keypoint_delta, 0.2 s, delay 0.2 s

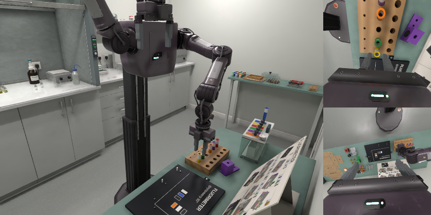R -21 53 677, 0 100 0, 74 0 68, 110. L 191 537 781, 1 100 0, 74 0 -67, 33. Base. Camera 639, 1 38 92, 100 -2 0

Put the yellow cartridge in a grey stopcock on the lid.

R500500500 L501528501481499515514499485 B500500500
